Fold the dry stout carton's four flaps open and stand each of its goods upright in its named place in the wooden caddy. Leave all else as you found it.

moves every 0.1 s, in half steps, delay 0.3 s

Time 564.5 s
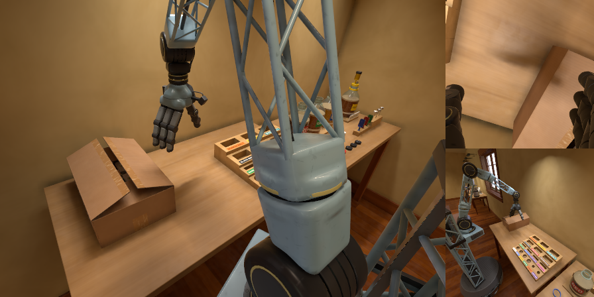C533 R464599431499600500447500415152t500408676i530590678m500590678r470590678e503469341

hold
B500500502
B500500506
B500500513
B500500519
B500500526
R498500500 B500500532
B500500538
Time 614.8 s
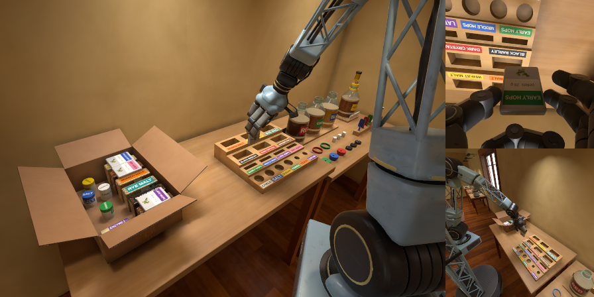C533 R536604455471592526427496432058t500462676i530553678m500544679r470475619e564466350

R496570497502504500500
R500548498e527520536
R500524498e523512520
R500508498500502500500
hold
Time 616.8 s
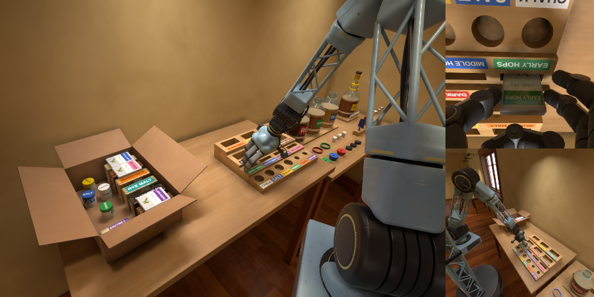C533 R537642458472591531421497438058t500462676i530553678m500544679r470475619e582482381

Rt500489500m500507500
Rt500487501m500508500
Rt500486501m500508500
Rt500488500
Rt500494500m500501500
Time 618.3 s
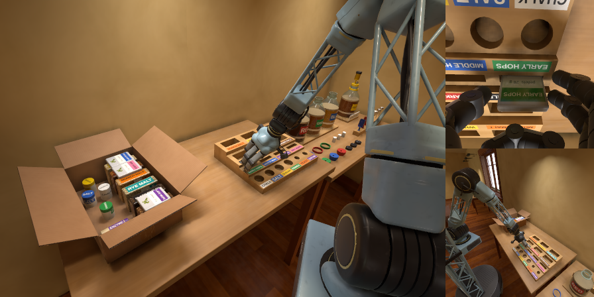C533 R537641458472591531421497439080t500448676i530553678m500551678r470475619e581481379

R457422465492524499500e444460417
R451434464492526499500e453468426
R447446462492526499500e463476438
R444458457490528498500e471484449
R442466457490528498500e478488458
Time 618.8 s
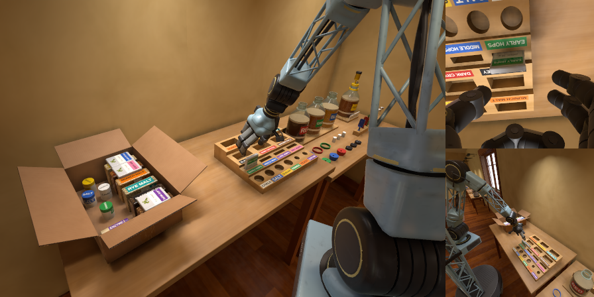C533 R530619453477592531413495452080t500448676i530553678m500551678r470475619e568469358

R440472456490528498500e481490465
R436478454490528500500e478494470
R435484452490528500500e476496474
R429484447490532500500e473496478
R420482439490536500500
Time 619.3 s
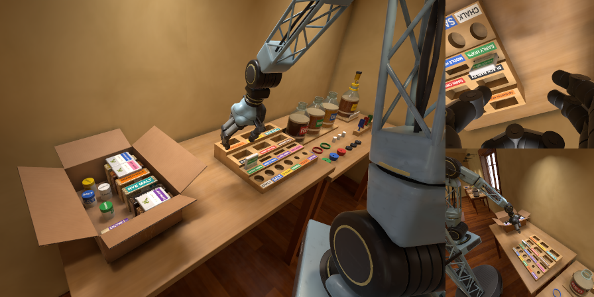C533 R514608440486595528403493478080t500448676i530553678m500551678r470475619e559464343

R413480434488538500500
R404480427486542500500
R398480424486544500500
R395480421486546500500
R395484421484546500500
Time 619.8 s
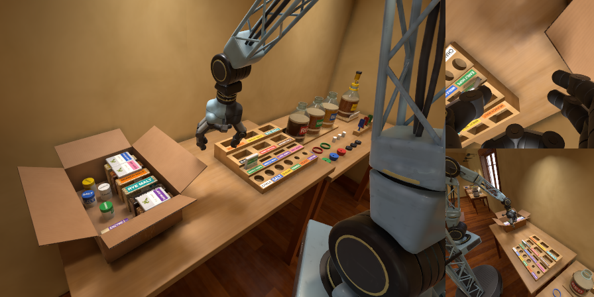C533 R495603426493597523401491506080t500448676i530553678m500551678r470475619e553463338

R395496421484548502500
R398518424484548502500
R409548432486546502500
R426574444487540504500
R451590464491530505500
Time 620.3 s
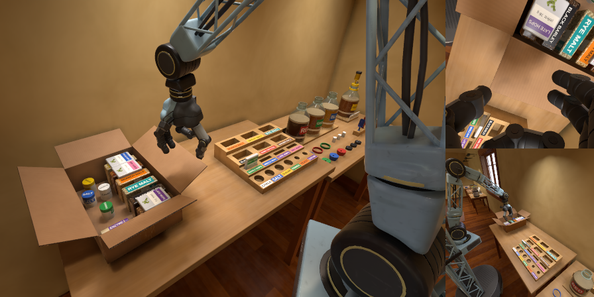C533 R468599405501599511412495548080t500448676i530553678m500551678r470475619e542465338

R475590480493520503500e453530543
R491572493495512503500
R498546500
R502520500500502502500
hold
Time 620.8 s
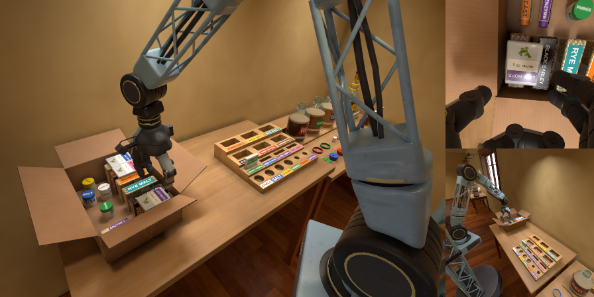C533 R451618391501600501432500573080t500448676i530553678m500551678r470475619e525473347

hold
hold
R480508511502500502500
R458518524505502505500
R447524530505502505500
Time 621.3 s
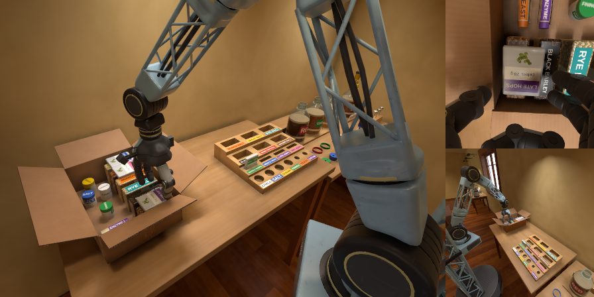C533 R451624391500600500434500575080t500448676i530553678m500551678r470475619e523475350

R449522527505502505500
R469520516
R489518504
R497510504
R495504505
